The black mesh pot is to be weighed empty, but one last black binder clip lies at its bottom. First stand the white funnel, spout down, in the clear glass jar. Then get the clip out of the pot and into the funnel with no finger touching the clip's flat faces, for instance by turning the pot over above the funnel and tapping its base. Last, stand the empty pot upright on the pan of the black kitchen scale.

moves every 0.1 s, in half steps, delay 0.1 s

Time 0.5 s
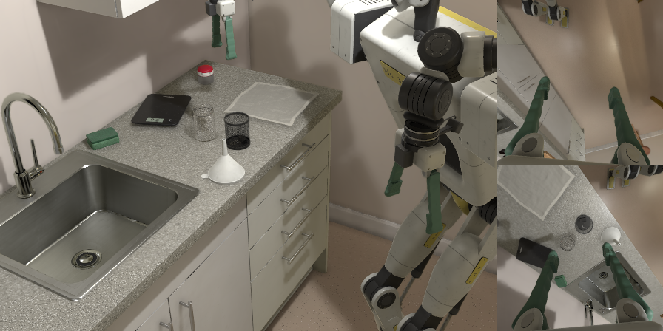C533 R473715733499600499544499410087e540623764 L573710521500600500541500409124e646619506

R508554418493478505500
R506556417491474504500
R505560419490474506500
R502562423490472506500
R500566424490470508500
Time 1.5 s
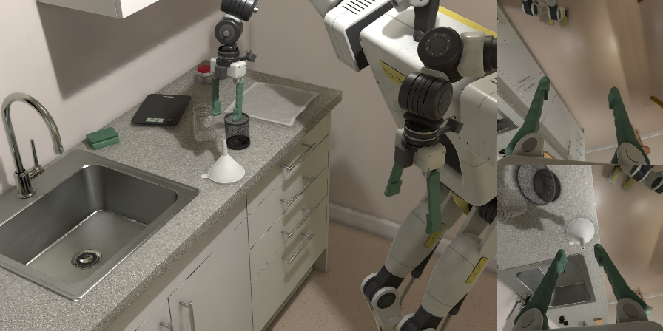C533 R474749693492598484583498444060e518636760 L573710521500600500541500409124e646619506

R493542484494486507500
R495526493497492503500
R498510498
hold
hold
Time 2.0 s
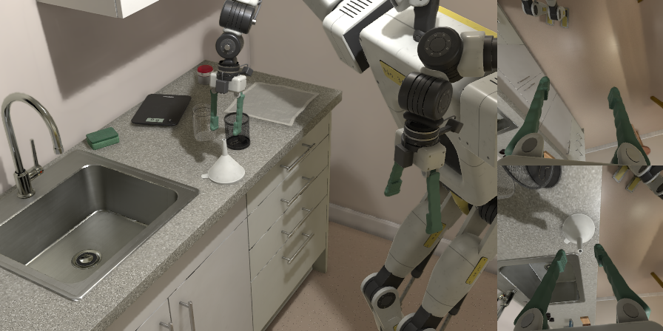C533 R472757689490598480588500453060e513641759 L573710521500600500541500409124e646619506

R500502500
R498512498
R497526495
R494544490
R492556488
R492550490500500502500
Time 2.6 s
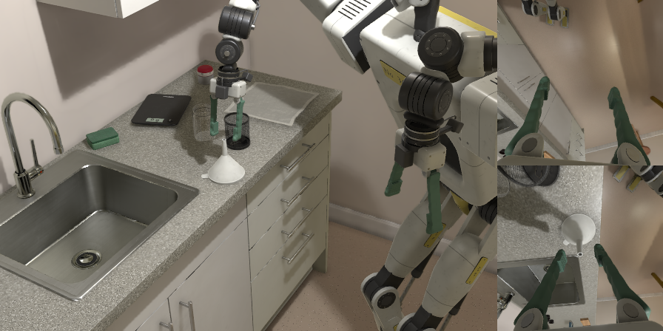C533 R472763688490598480588499453060e510644757 L573710521500600500541500409124e646619506

R495534493500500502460
R498520498500500500460
R500510498500500500460
R500504498500500500460
R500500500500500500460
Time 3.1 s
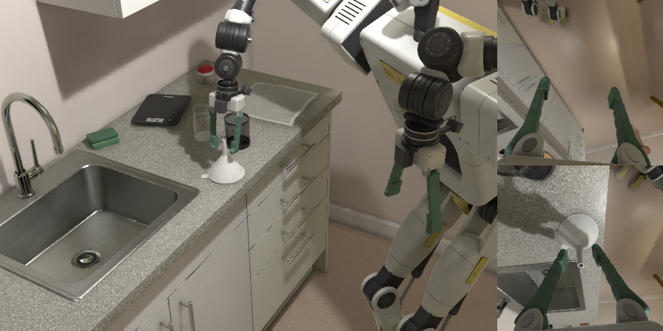C533 R471772686490598481588500453045e505648753 L573710521500600500541500409124e646619506

R500500500498500500469
hold
hold
hold
hold
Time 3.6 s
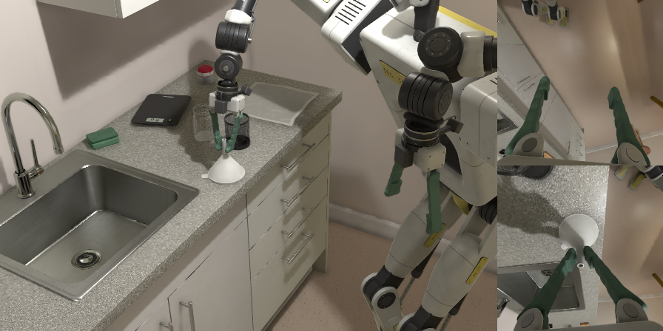C533 R471772686490597480588499453015e505648754 L573710521500600500541500409124e646619506

R500488500 L504504480502502500500
R500474500 L510508461503506503500
R500462498 L511512451508514510500
R502454498 L509514451513520515460e550546468
R502458498 L504514462517524516460e549546472
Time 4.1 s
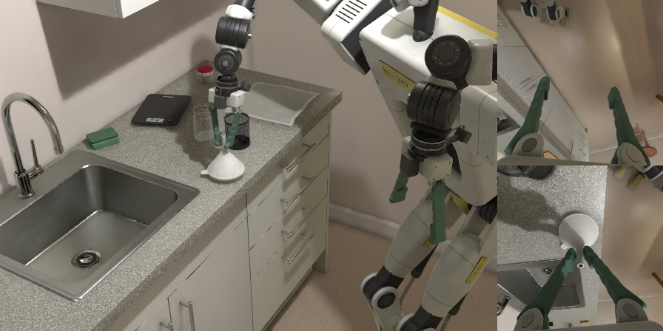C533 R470767686490597479588499453015e507645755 L574711514497600504536505407124e651624502

R500468498 L499510477517526518460
R498474502 L492510490514528519460
R498474500 L489508495512526521460
R500474498 L490508498512526521460
R503472497498500500500 L490508500514526521473
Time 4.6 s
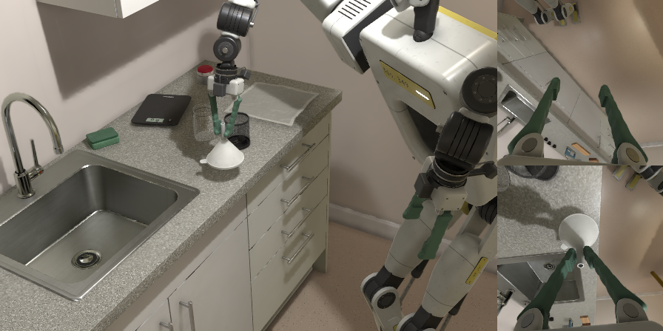C533 R471757686490597480588499453015e511641756 L573715508482596522509524403077e662639494

R501472496494498499500 L487508505513524523500
R499474496490496498500 L485508511511524523500
R500476498488496499500 L482506517511524525500
R501474496486496499500 L479506522511522527500
R501474494482496498500 L476506524511522527500
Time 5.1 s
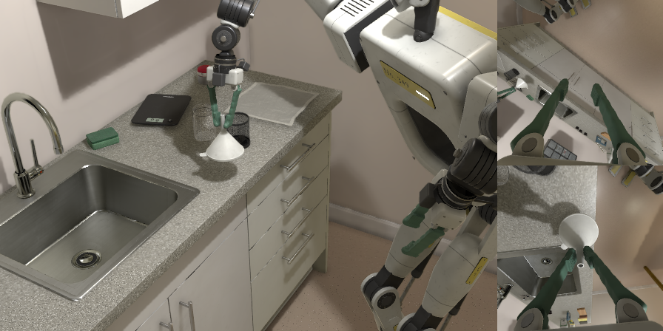C533 R471750685491596473589496455015e516641762 L570717510469587539479534408050e669655488

R500474492480494498500 L476508525509522526500
R500474492478494497500 L473508531508520528500
R500474492478494497500 L470508536508520530500
R502474490478494499500e523536538 L468508542508520530500
R502472490478494499500 L467508546508518530500
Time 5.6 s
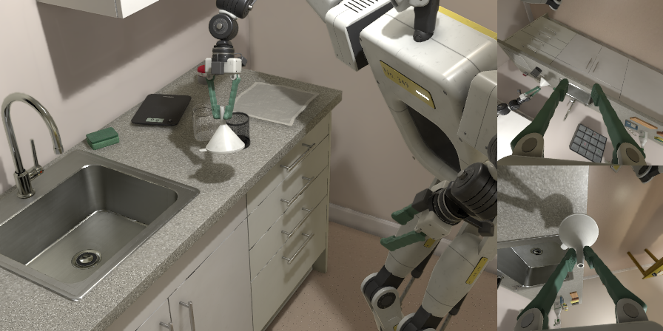C533 R471742683495589455591486462015e522651774 L562719518457572554452532419050e670676482

R502474490478496499500 L465506550507516532500
R501474488478494499500 L461506555507516532500
R501474486476494499500 L458508560505516532500e492546500
R501476486474494498500 L455508564505514534500e490534498
R501476486474494498500 L452506569504512536500e482556500
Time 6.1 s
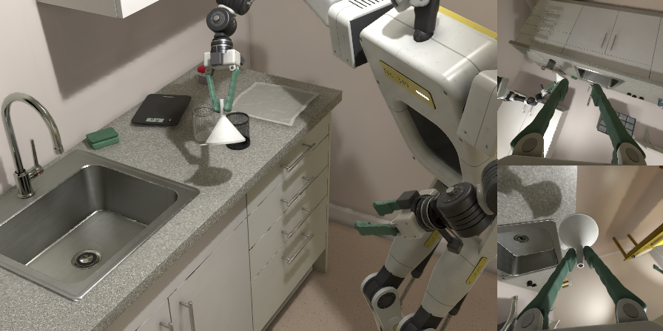C533 R472735680498577436593478471015e527663783 L552721533448554566431519430050e667696481

R501476484474494498500 L449506573504512536500
R502476480472494498500 L446506578504510536500
R503478478469494499500 L443508582504508536500
R503478478469494499500 L444508586505508534500
R504480480469494499500 L446506590503506533500
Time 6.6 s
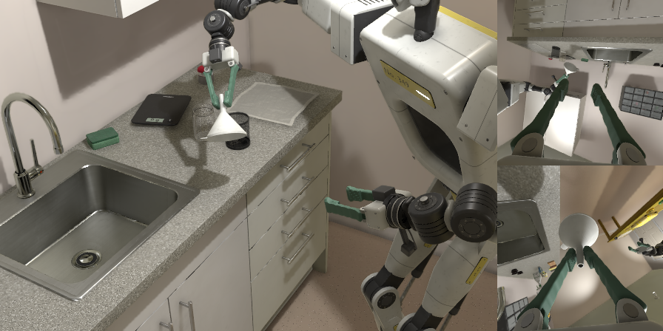C533 R472728675503557418594471483015e530685789 L539723554442532575421497439050e656718482

R502482480471494500500 L446506590503504533500
R503482476471494500500 L446506589501504531500
R504482474469494499500 L444506586502502529500
R504486474467494499500 L444508586502502527500
R504488474467496501500 L446506589502500527500
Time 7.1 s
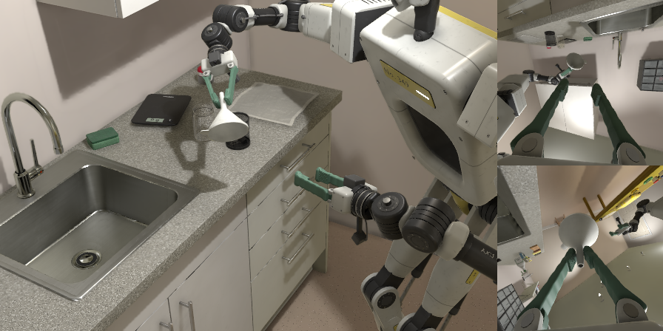C533 R473723668508532406595468498015e530708787 L523724580439511579422474443050e635744492

R504488472467496501500 L446504589502498527500
R504488470465496501500 L448506587503498525500
R505488468463496500500 L447506583501498525500
R505492466463496500500 L450506579501498523500
R503494466463496500500 L453504574502498521500
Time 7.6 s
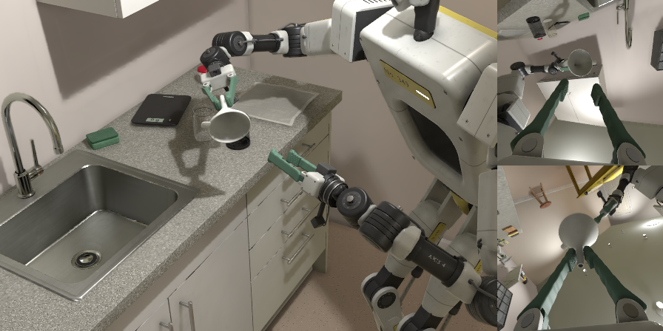C533 R474719660512500401595471512015e531729780 L509725604439494579431456443050e617763513

R503494466465496501500 L457504564500496518500
R505494466467496499500 L463504555501496515500
R505496468476498499500 L472502543500498508500
R504500470486500499500 L479500530501500504500
R504500482494500501500 L488498516
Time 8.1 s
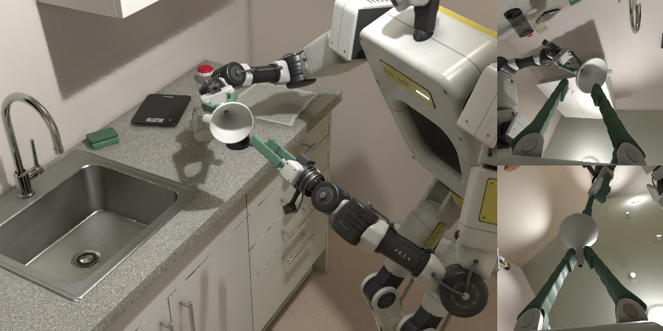C533 R475718651516470406594477524015e532748766 L498725622440483578439446441050e606771529

hold
R502500500500500500500
hold
hold
hold
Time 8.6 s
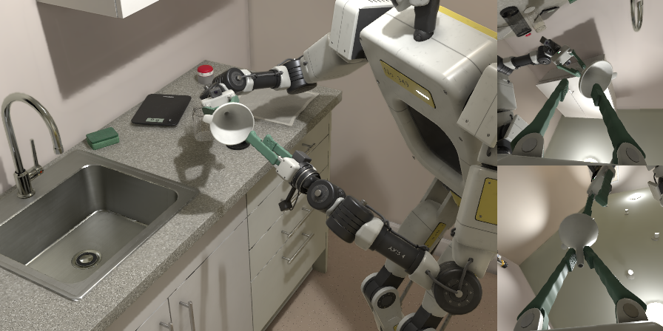C533 R476718649516467407594478524015e531750764 L497725624440482578440446441050e604771531

L486496517
L472492535502500500500
L466490542
L469492538500500500460
L480494524500500500460
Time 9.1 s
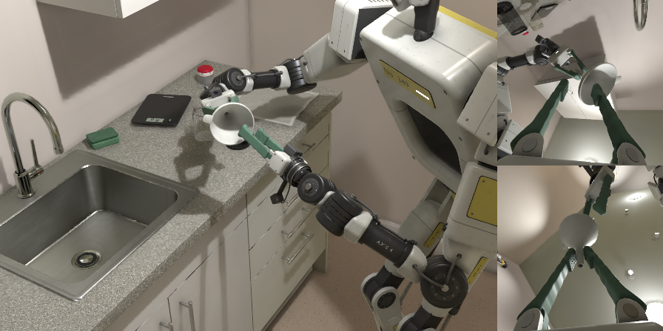C533 R476718649516467407594478524015e531750764 L491723631440481578440447441050e599771537

L492496510500500500460
hold
L500500500500500500460
hold
L500500500
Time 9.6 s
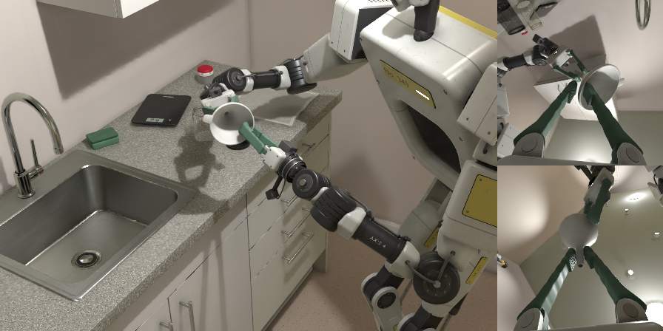C533 R476718649516467407594478524015e531750764 L489723634440481578440447441007e595770539

hold
hold
R500500500500500502515
hold
hold
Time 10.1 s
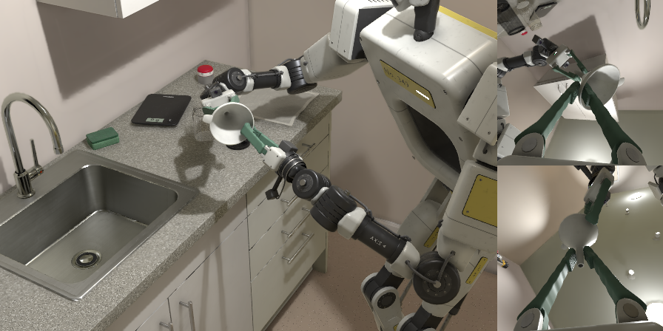C533 R476718649516467407594477524015e532750764 L489723634440481578440446441002e595770539

hold
hold
hold
R496502507500500500520 L498500500
R489506520500502502500 L496502499498498502500
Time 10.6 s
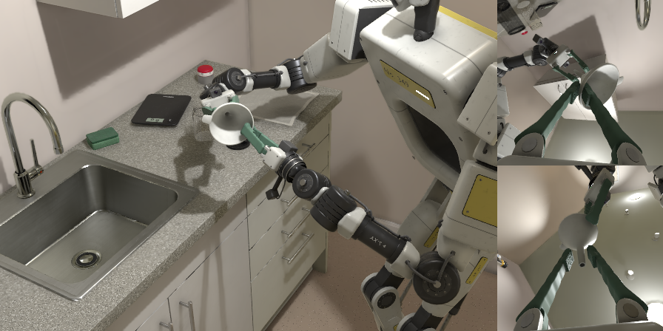C533 R476718649516467407594478524033e531750764 L489723634440481578440447441002e595770539

R483506523502506511500 L492508498493494505500
R480504516504514519500 L486514497486490507500
R479500510504518528500 L483518492481488510500
R481500504503518531500 L482522490479486512500
R482502500505516532500 L482522490479486510500
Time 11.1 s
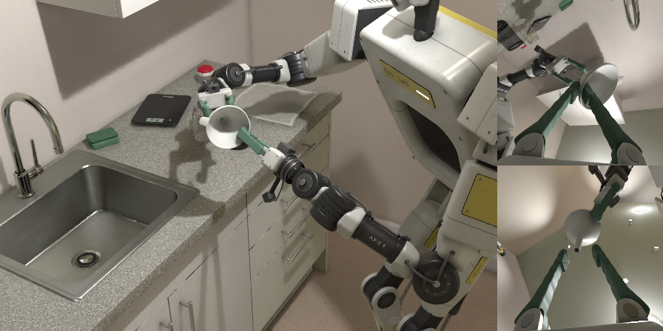C533 R471719653511472405599494514050e532746768 L486726632435486575448436443002e595770539

R482502498506516530500 L481520492479486510500
R482500498506518530500 L481520492479486510500
R482500496507518532500 L482522490479486510500
R482502496509516533500 L482520488477488509500
R481502494509514533500 L483520486477488509500
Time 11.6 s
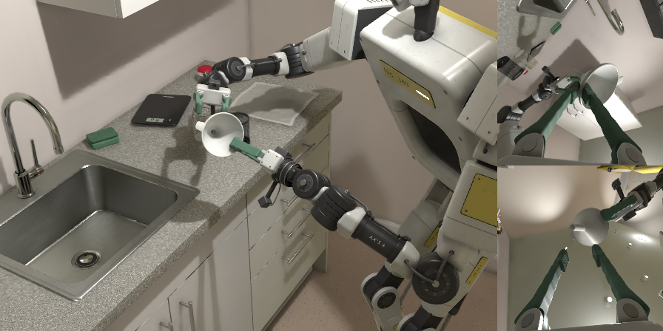C533 R466719653503480402597524498050e531741772 L481732630427493568462421452002e595770539

R481502492507514532500 L482520488476488509500
R481504492509514533500 L482520488476488507500
R483506492510514531500 L483518486476488507500
R484506490510512531500 L483518484476488507500
R484508490511512533500 L483518484476490507500
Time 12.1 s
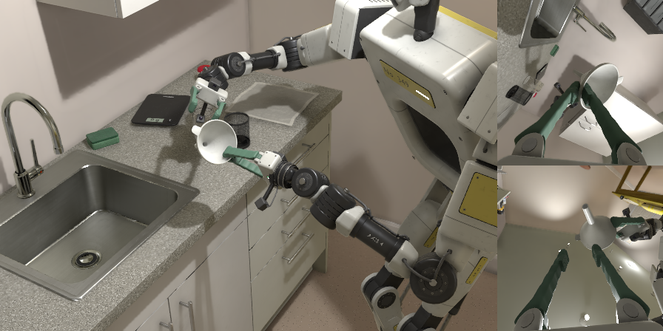C533 R461721651495489401584553490050e529736774 L476737626420502560474409468002e594769538

R482508490511512533500 L483516484476490507500
R484512488512510531500 L485518486476490507500
R486512487514510532500 L485518486476490505500
R488512487514510532500 L485516484474492505500
R488512489514508532500 L485514484474492505500
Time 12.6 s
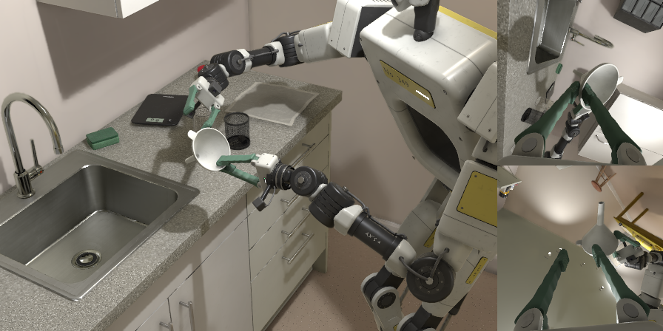C533 R456723647487498401562578490050e526732775 L471742622415510551482402488002e592768537

R488514487516508532500 L485514482474492505500
R488516487515508534500 L485514484474492505500
R490518488516506532500 L487514485474492505500
R490520488516506532500 L487512485475494503500
R492520488516506532500 L485512482473494502500
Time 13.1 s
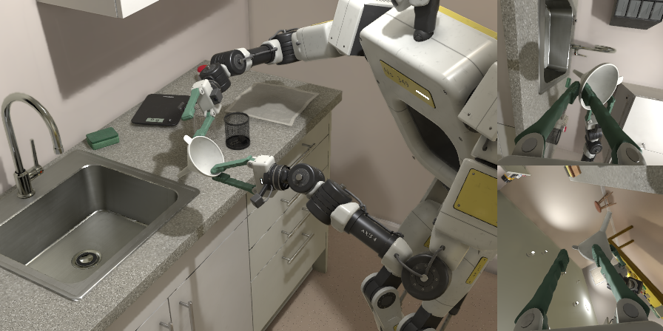C533 R453728644480507402534594500050e523729775 L467746618411517541487402512002e589765536

R495522487516506530500 L485512482473494502500
R495520487518504531500 L487510483473494502500
R495522487518504531500 L489512485473494500500
R496524489518504531500 L487510483475494501500
R498524489520502531500 L489508485473496500500
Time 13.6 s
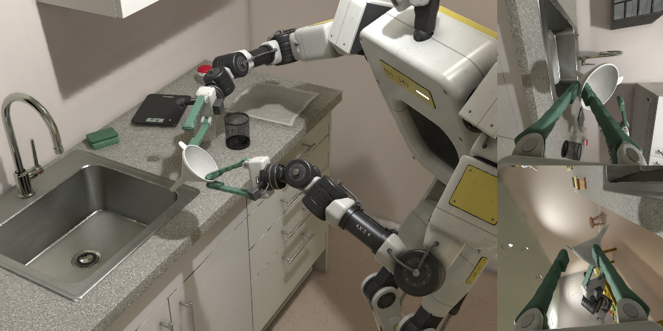C533 R452734640472516405505599515050e521729773 L463749613408525531487408536002e584762534

R498524489520502531500 L489508485473496500500
R498524489520502531500 L489508485474496498500
R498524489520500531500 L487508483474496498500
R498522489520500529500 L489508485472496498500
R500524490523500527500 L489506485472496498500
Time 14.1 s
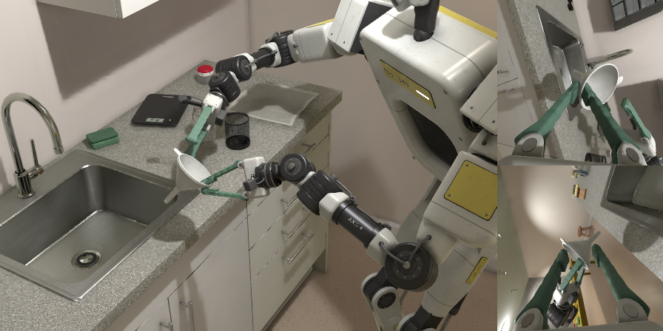C533 R451741637465524410476591534050e519729771 L460752608407532520485420558002e579756533

R500522490522500529500 L489504485474496496500
R500524490522498529500 L488506487474498496500
R500522490523498527500 L488506487474498496500
R500520492523498527500 L490504490475498494500
R500520492523496525500 L490504490475498494500
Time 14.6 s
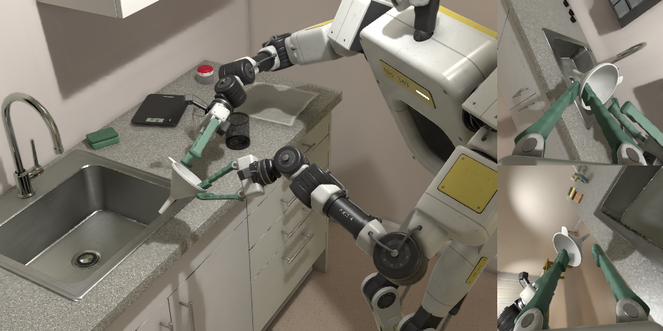C533 R451747634458533415453572551050e517731768 L457753605408538509482438576002e572749532

R500518490518496520500 L492504490479500495500
R496512489513498515500 L493502492484500497500
R498510491508500508500 L497500497492500498500
R499504496503500503500 L498500500
hold
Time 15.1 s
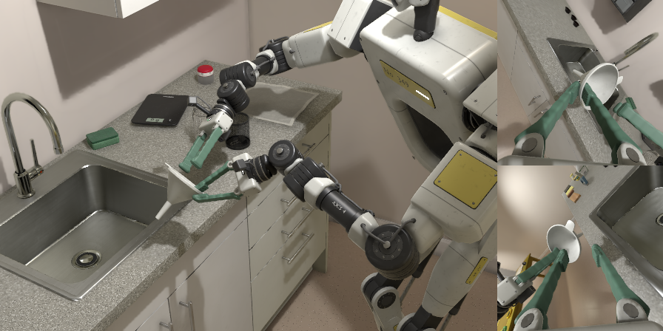C533 R450751632454538419442557559050e514733765 L455754603409542502480451585002e568745533

L502500500500500500500
hold
R497502495
R490504488498498500500
R481510473498496498500
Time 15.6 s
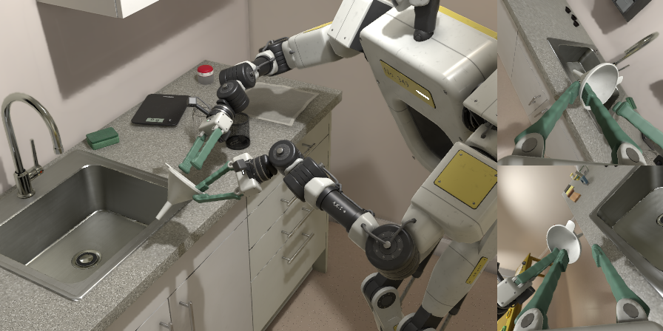C533 R450751631455538419442557559050e514733764 L455754603409542502480451585002e568745533

R476516460497494495500
R476516458
R484514468498498498500
R490508479500500500460
R494504490500500500460
